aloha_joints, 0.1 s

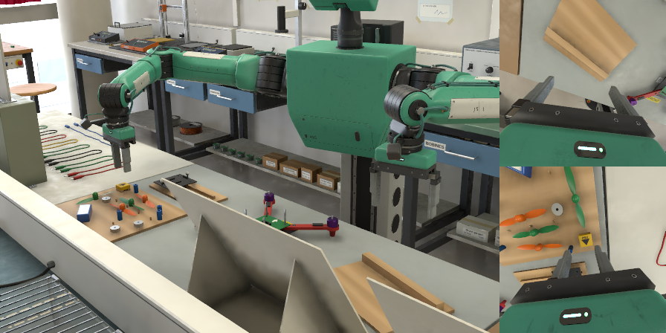R joints 111 78 -114 104 -86 86 -140, 510 -501 87, 0 1 -100, -26 -97 0, 46. L joints 105 63 -97 102 98 -95 -143, 564 382 171, 0 0 -100, -3 -100 0, 110. Torso joints 594. Base. Camera 1688 824 680, -76 -56 -33, -58 81 -4
[1.836, 1.103, -1.686, 1.784, 1.708, -1.664, -2.496, 1.00, 1.937, 1.370, -1.982, 1.820, -1.509, 1.501, -2.447, 0.42, 0.594, 0.000, 0.000, 0.000]

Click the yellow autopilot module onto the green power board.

[1.839, 1.103, -1.684, 1.783, 1.710, -1.669, -2.496, 1.00, 1.938, 1.377, -2.028, 1.812, -1.527, 1.457, -2.494, 0.42, 0.592, 0.000, 0.000, 0.000]
